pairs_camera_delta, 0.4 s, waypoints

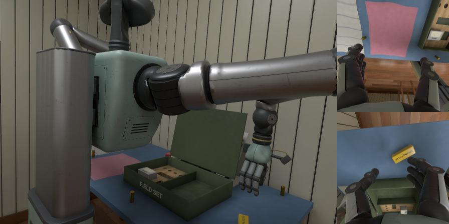R 298 248 740, -8 99 13, -72 3 -69, 66, tips 0 -43 145, 23 41 147, 0 41 147, -23 41 147. L -290 -10 1221, -7 99 10, 70 12 -70, 126, tips 0 76 145, 23 -74 147, 0 -74 147, -23 -74 147. Base. Camera 1266, 7 -99 -11

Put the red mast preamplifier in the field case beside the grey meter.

R: position x=+16 y=+1 z=-12 rotation rx=-0.3 ry=+0.1 rz=-0.3 grip=+1 thumb thumb_x=+0 thumb_y=-1 thumb_z=+0 index index_x=+0 index_y=+0 index_z=+0 middle middle_x=+0 middle_y=+0 middle_z=+0 ring ring_x=+0 ring_y=+0 ring_z=+0 | L: position x=+0 y=+0 z=+0 rotation rx=-0.1 ry=+0.0 rz=+0.0 | base forward=+0 left=+0 turn_left=+0.0
